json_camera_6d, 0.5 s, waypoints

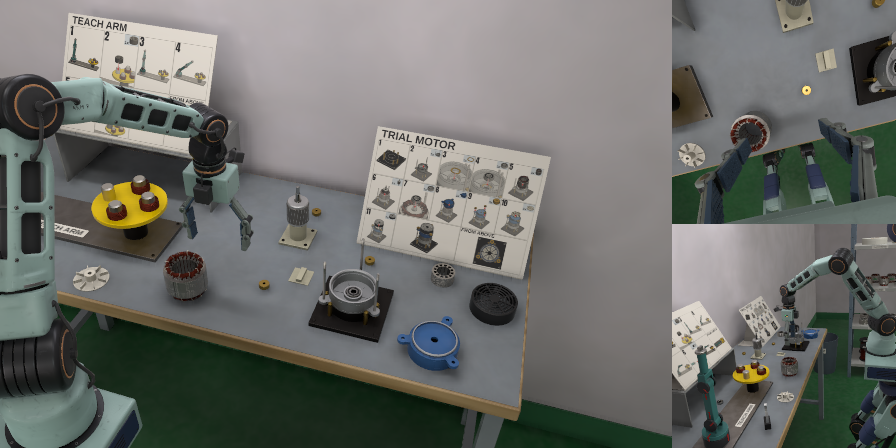R -253 30 1361, -2 77 63, 96 20 -21, 112. Base. Camera 1057, 3 -78 -63
{"arm": {"position": [-0.253, 0.030, 1.361], "rotation": [0.285, -0.601, 0.746, 0.958, 0.198, -0.206], "gripper": 0.112}, "base": [0.000, 0.000, 0.000]}

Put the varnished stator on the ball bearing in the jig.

{"arm": {"position": [-0.341, 0.056, 1.397], "rotation": [0.284, -0.599, 0.749, 0.959, 0.200, -0.203], "gripper": 0.112}, "base": [0.000, 0.000, 0.000]}
